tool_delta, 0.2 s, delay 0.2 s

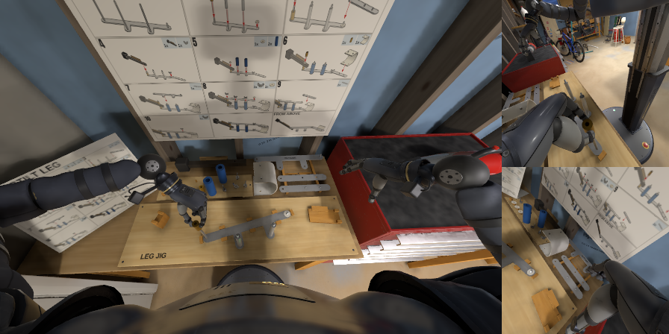R 344 471 276, -9 100 -1, -46 -3 89, 96, tips 15 -12 123, 21 106 124, 4 106 125, -13 107 122, -28 104 102. L -175 542 172, -1 91 -42, -100 3 9, 7, tips 15 -31 124, 15 -61 125, 7 -45 63, -10 -43 56, -22 -42 51. Base. Camera 720, 0 80 59, 100 0 0

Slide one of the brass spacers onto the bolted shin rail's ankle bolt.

Rt500500500i500500500m500500500r500500500l500500500 L497500507500500500493t502484495i503515495m500500500r500500500l500500500 B500500500
